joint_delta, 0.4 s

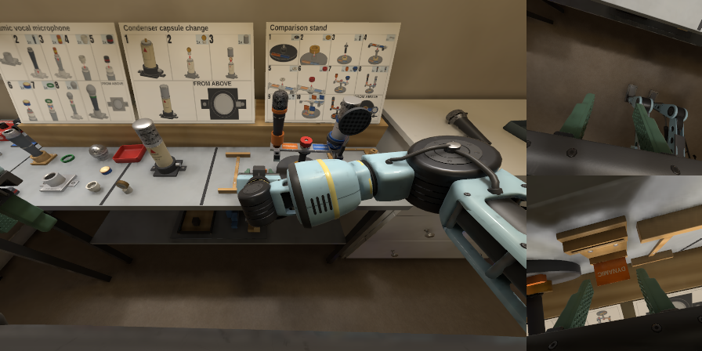R joints 117 9 -109 102 -160 84 108, 591 21 50, 86 3 -50, -2 100 2, 59. L joints 144 85 -86 134 -71 107 -126, 334 374 211, 0 1 -100, 5 -100 -1, 52. Torso joints 324. Base. Head 1 49. Camera 218 1 462, 66 1 -75, 2 -100 0

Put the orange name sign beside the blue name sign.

R492499497474492474494500 B500500500 E501500
